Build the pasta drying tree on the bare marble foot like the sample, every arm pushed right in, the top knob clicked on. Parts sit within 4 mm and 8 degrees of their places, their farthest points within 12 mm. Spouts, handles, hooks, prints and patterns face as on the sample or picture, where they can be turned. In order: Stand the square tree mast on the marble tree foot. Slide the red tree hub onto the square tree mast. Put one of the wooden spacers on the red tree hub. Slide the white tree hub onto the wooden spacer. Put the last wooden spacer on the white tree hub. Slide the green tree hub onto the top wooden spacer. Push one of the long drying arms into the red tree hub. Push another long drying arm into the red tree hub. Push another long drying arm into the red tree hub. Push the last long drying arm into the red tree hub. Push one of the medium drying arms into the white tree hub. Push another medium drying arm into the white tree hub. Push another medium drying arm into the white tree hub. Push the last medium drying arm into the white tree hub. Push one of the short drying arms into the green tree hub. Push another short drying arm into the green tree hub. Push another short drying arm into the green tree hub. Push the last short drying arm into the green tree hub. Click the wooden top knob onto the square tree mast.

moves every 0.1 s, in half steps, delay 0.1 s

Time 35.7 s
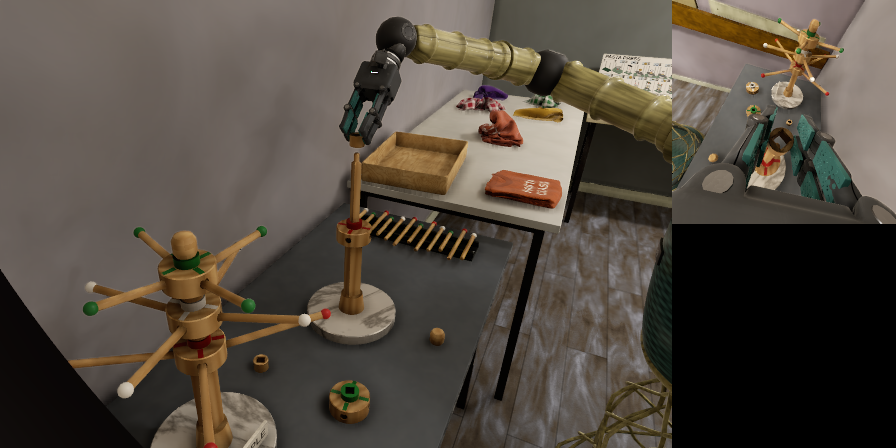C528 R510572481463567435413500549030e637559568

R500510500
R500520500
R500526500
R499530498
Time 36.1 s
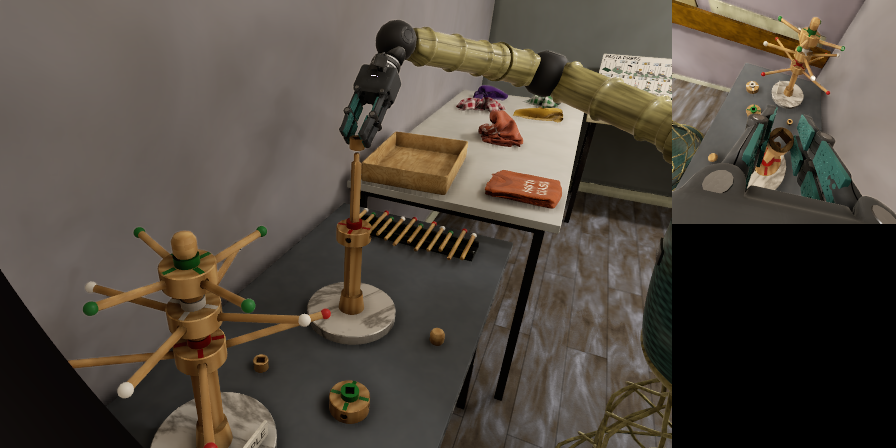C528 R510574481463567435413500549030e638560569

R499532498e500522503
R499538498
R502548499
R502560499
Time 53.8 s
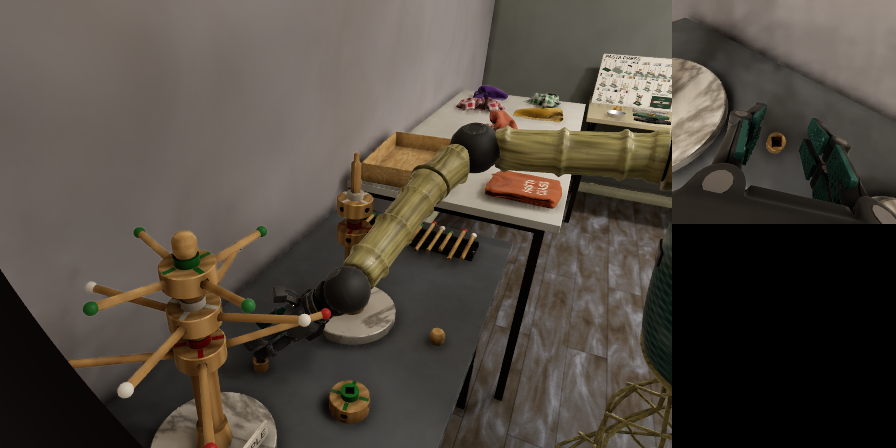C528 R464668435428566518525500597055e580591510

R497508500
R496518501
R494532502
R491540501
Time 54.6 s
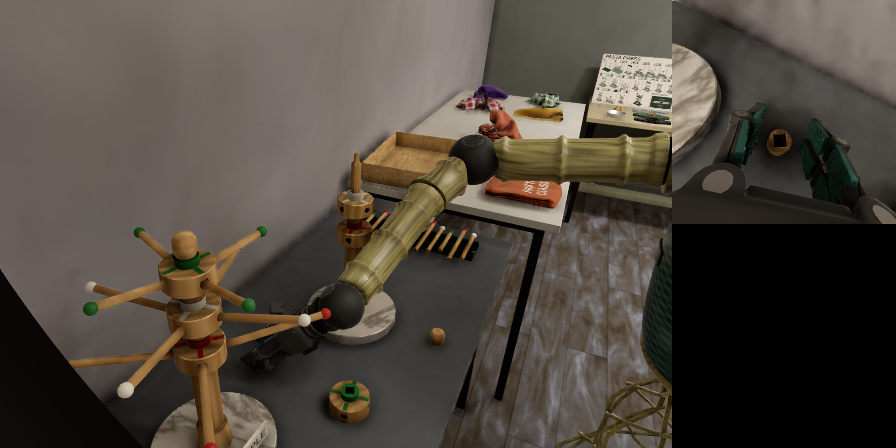C528 R461679436428566519525500597055e580598507

R498506501
hold
R500500500
R502500499500500500460
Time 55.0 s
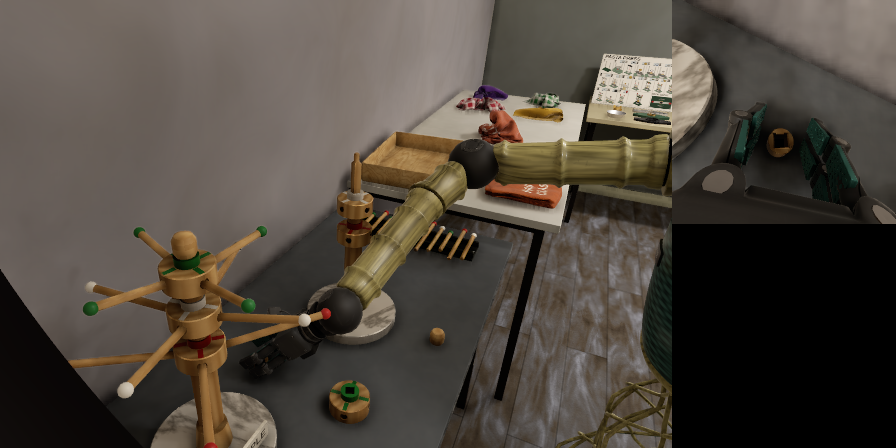C528 R461681436428566518525500597055e580600506

R500500500500500500460
R500498500500500500460
R500498500500500500468
hold
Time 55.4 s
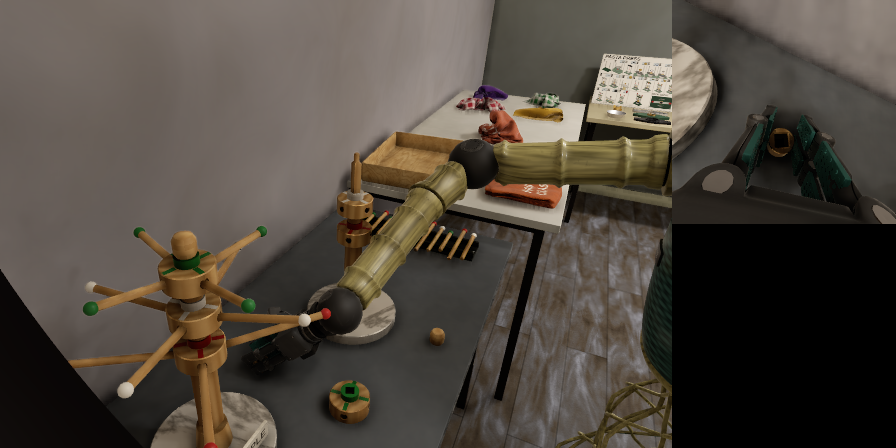C528 R461681436428566518525500597030e580600506

R500500500
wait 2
R503490500
R507476503
R514452509
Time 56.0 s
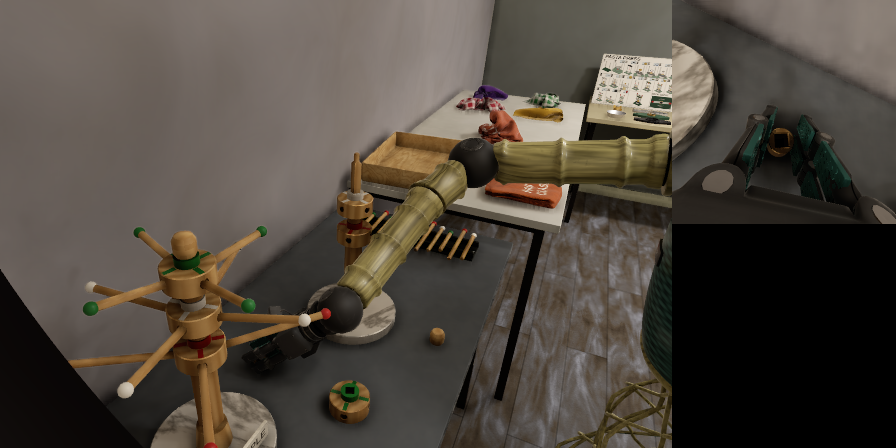C528 R461680436427566518525500597029e580599507

R523434515e510456535
R532414521e517448547
R539402526e524438554
R541394530e525432556
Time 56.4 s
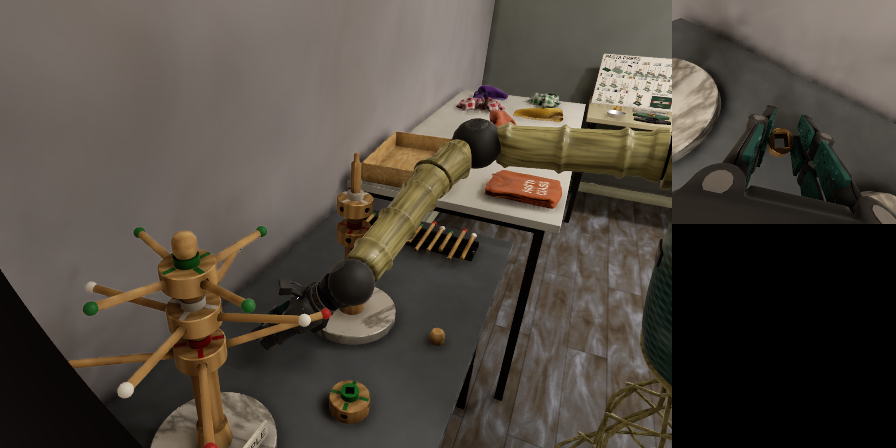C528 R467664440427566518525500597029e582590514

R539392531e529430553
R539396531e532432548
R536390533e533426545
R538394532e536432543
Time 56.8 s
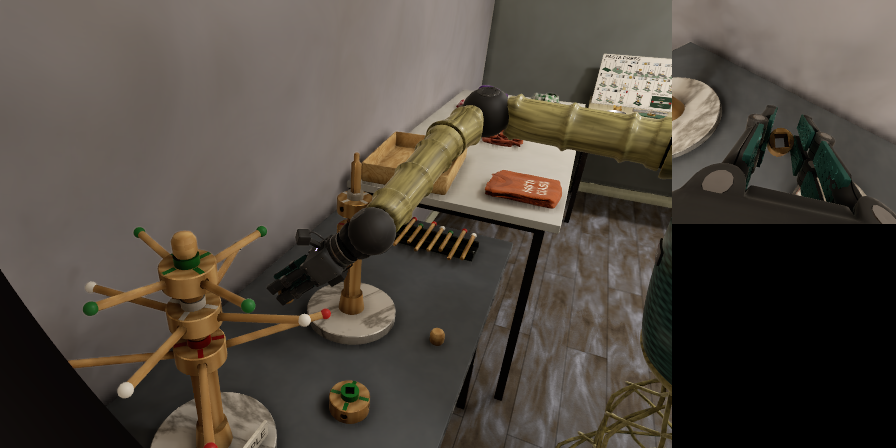C528 R475641447427566518525500597029e589575526

R535388534e538432542
R535396531499498498500e541436540
R530392535500496500500e543436538
R530392535500494500500e548438539
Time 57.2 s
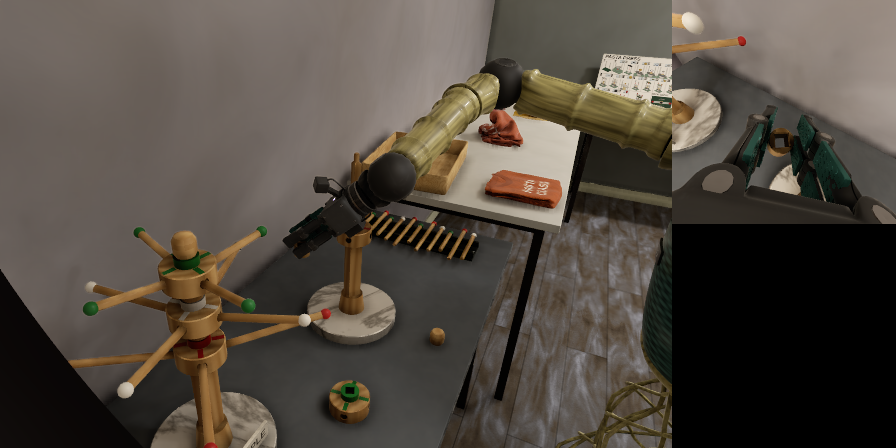C528 R483618454427566517524501597029e597560536

R530392535500490500500e554440540
R530394538502486499500e558448542
R530396542500484500500e564452545
R537398545499480498500e574456551
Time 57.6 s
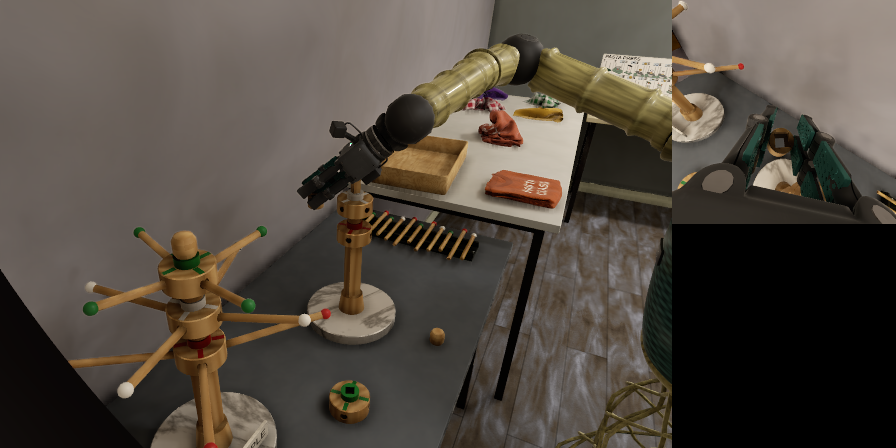C528 R490594462426566512515500599029e609548545

R544408550499478498500e581466555
R551422554500478500500e585480557
R559440554500478500500e588494557
R557462548500480500500e581500550
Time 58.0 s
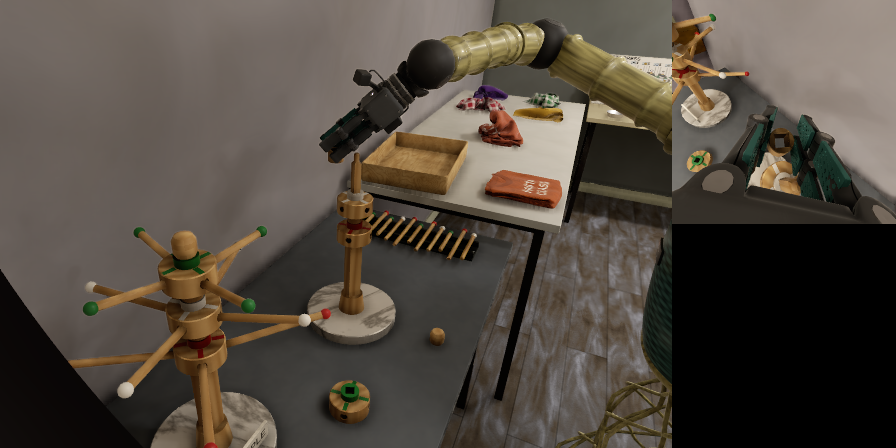C528 R500575473425566499499500600029e626540557

R547480538500484500500e563508539
R531494522500490500500
R515502511499494498500
R505504504
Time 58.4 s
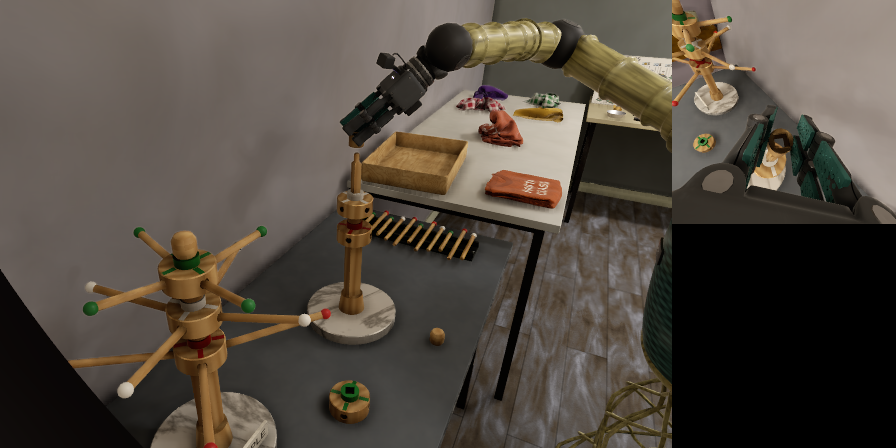C528 R510571480426566492489500599029e641541566

hold
hold
hold
R500504500
R499510498
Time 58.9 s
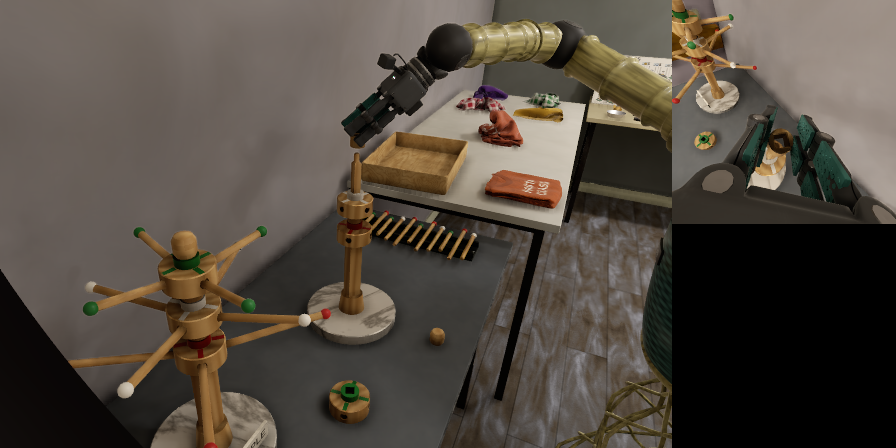C528 R510572481426567491488501599029e642541566

R499520498
R499526498
R499530498
R500532500e495522504
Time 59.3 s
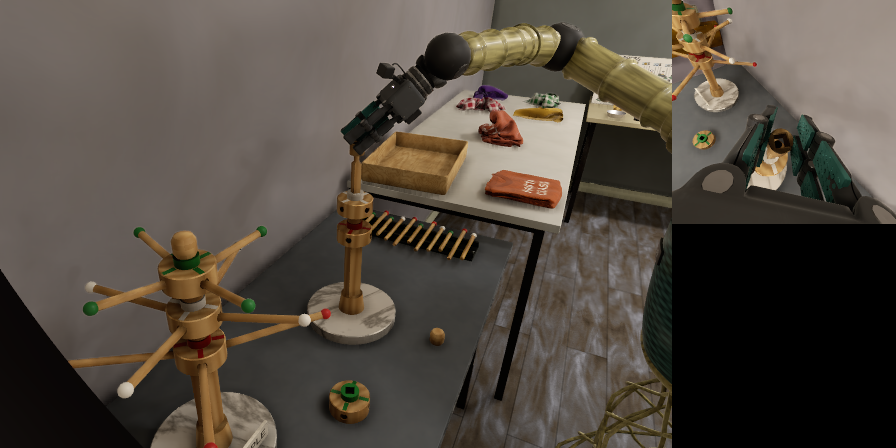C528 R510577481426567491488501599029e642543566

R502540499
R500550500
R502562499
R497588500e489542505
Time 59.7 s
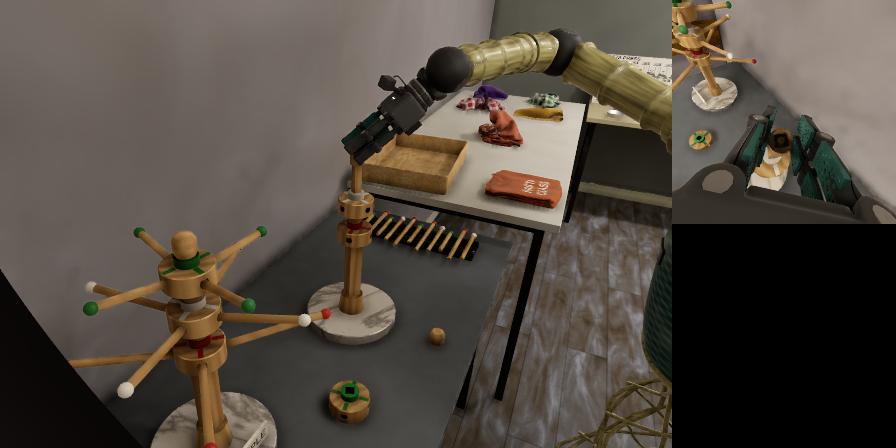C528 R511583481425566491489500599030e641546567

R493562500e491538504
R502534499
R505518496
R500510497
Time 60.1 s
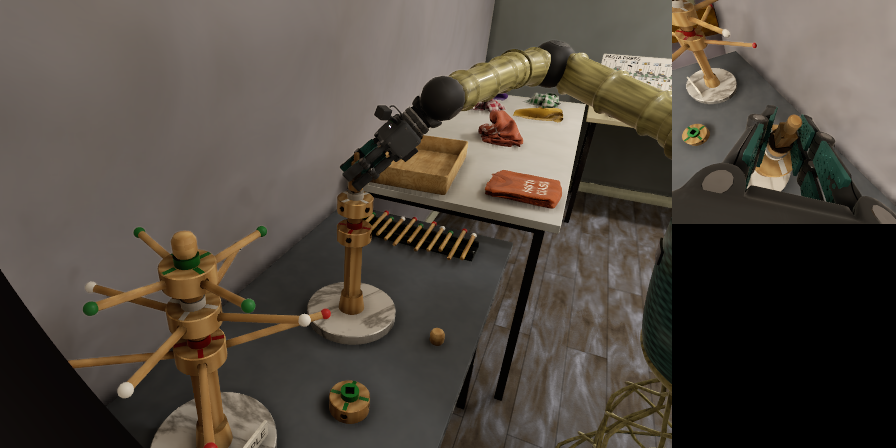C528 R510596481426566491489501599029e640553569

hold
R500502500500500500520
hold
hold
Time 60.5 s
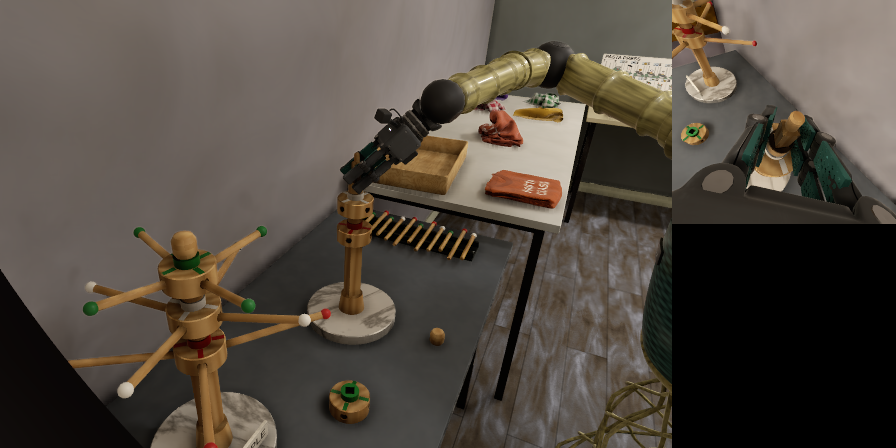C528 R510597481426567491488500599038e640554569

hold
hold
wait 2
R507494500
R517488500
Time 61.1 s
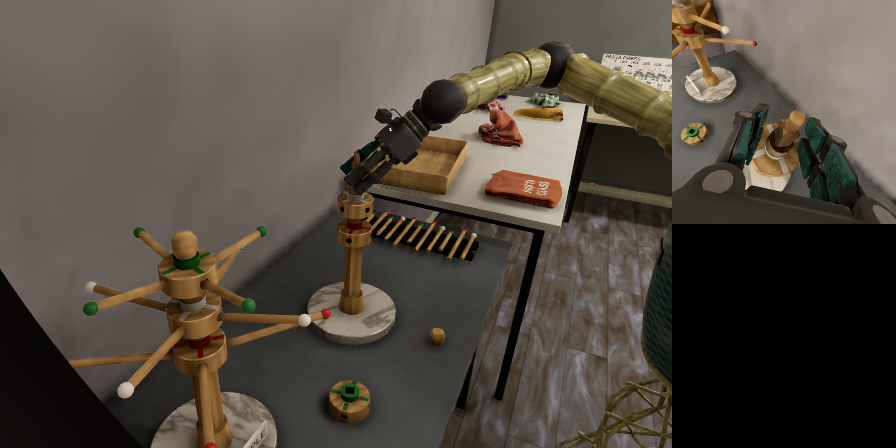C528 R510597481426567491488500599050e640554569

R530480501
R542478500
R547486486
R548498468500498500540e510500503
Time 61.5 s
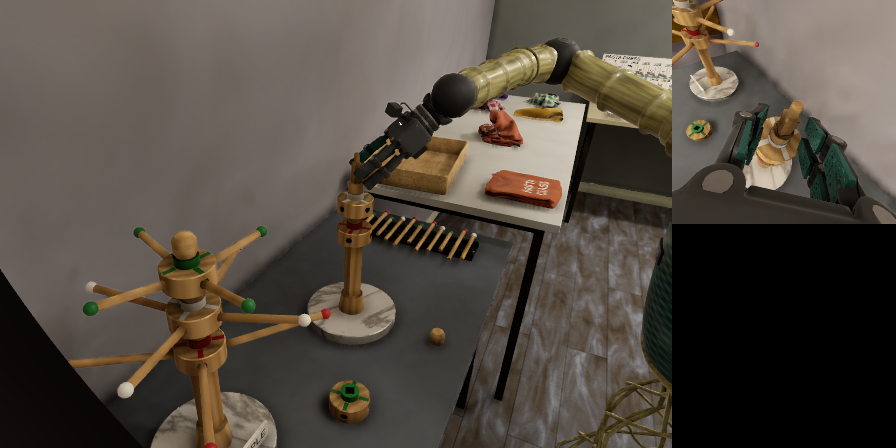C528 R516594481426566491489500599050e645552570

R541518444502496499540e489510498
R532540425502492499540
R521556413500484500528
R513566409500478500500
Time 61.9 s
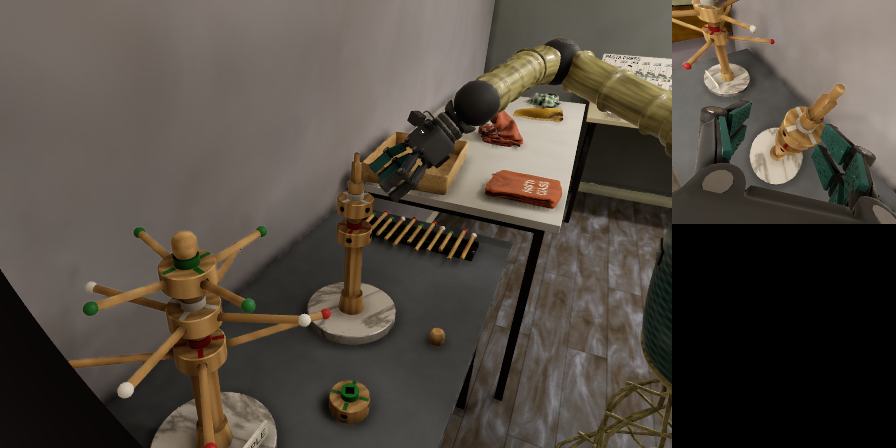C528 R525597470426567489485500599095e643553570

R503572412500474500500e447544481
R494576416499470498500e448548479
R484582420499468498500e448548476
R478584422500466500500e446552473
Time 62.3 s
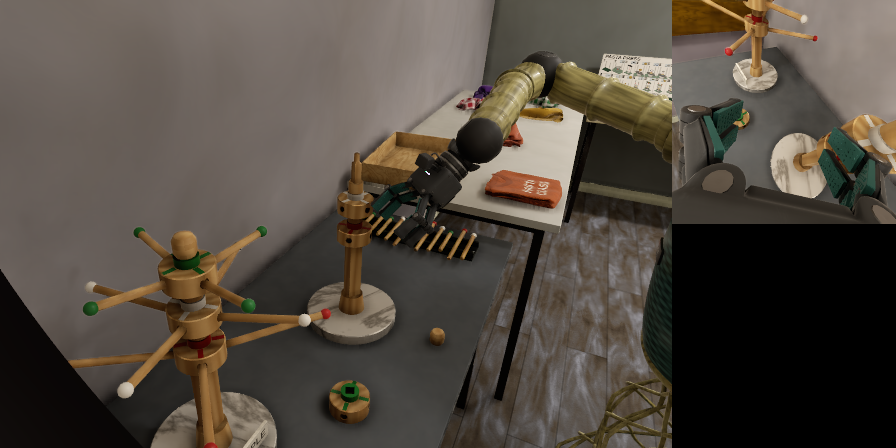C528 R526613450430567476467500594103e631561565

R473586426498466501500e446548470
R470588431498468501500e445540465
R468588435500468500500e446538460
R466588436500470500500
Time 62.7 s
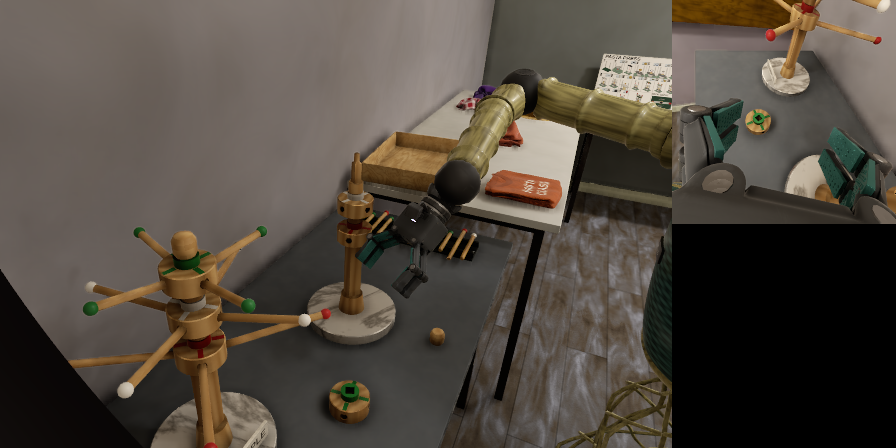C528 R521632434438567459445500583103e619571558

R464594437500472500500
R464588440498474501500
R470582448498480501500
R474572457500484500500
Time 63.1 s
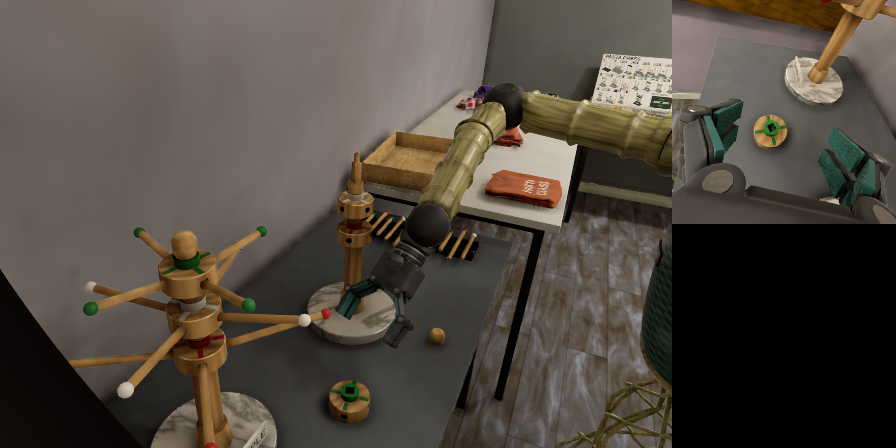C528 R513652420448567446428500569103e606577547

R482554471500490500500
R488534484
R494516495
R497504500500500500500
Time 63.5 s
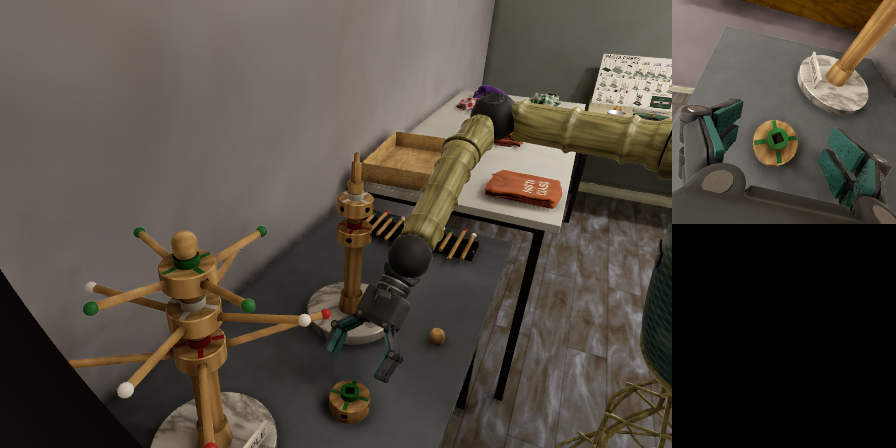C528 R509664413453567442422500563103e599581539

R500500500
hold
R500500500
R499506498
